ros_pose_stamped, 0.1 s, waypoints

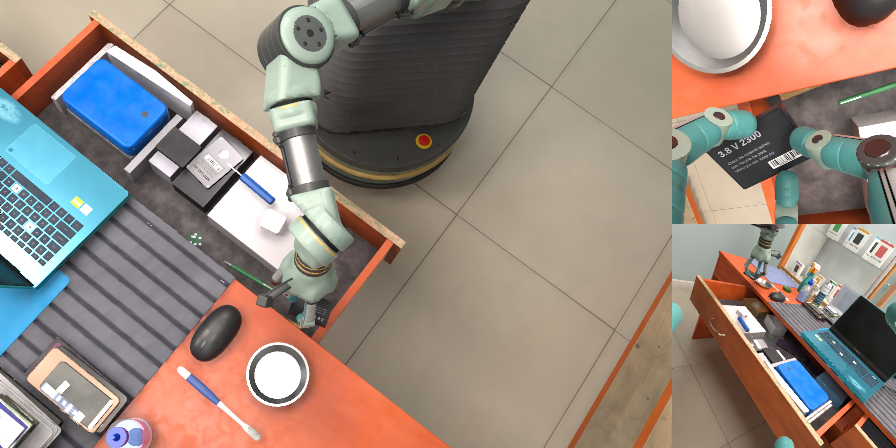R 452 -125 401, 2 99 -12, 100 -2 -2, 142, tips 0 -82 147, 71 41 147, -71 41 147. L 364 727 191, 11 21 -97, 87 -49 -1, 35, tips 0 13 144, 28 -14 146, -28 -14 146. Camera 438 941 1321, -13 -29 -95, -99 14 9
right_pose: {position: {x: 0.4517, y: -0.1247, z: 0.4008}, orientation: {x: -0.540, y: -0.518, z: -0.469, w: 0.469}}
right_gripper: {position: 0.1421}
right_thumb: {thumb_x: 0.0000, thumb_y: -0.0818, thumb_z: 0.1467}
right_index: {index_x: 0.0707, index_y: 0.0408, index_z: 0.1467}
right_middle: {middle_x: -0.0707, middle_y: 0.0408, middle_z: 0.1467}
left_pose: {position: {x: 0.3639, y: 0.7268, z: 0.1908}, orientation: {x: -0.857, y: -0.501, z: -0.100, w: 0.063}}
left_gripper: {position: 0.0346}
left_thumb: {thumb_x: 0.0000, thumb_y: 0.0134, thumb_z: 0.1439}
left_index: {index_x: 0.0283, index_y: -0.0135, index_z: 0.1459}
left_middle: {middle_x: -0.0280, middle_y: -0.0137, middle_z: 0.1458}

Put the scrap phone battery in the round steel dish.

right_pose: {position: {x: 0.4513, y: -0.1249, z: 0.4010}, orientation: {x: -0.540, y: -0.519, z: -0.469, w: 0.469}}
left_pose: {position: {x: 0.3916, y: 0.7703, z: 0.1911}, orientation: {x: -0.868, y: -0.473, z: -0.131, w: 0.082}}
left_gripper: {position: 0.0206}
left_thumb: {thumb_x: 0.0000, thumb_y: 0.0111, thumb_z: 0.1434}
left_index: {index_x: 0.0179, index_y: -0.0103, index_z: 0.1429}
left_middle: {middle_x: -0.0177, middle_y: -0.0107, middle_z: 0.1428}
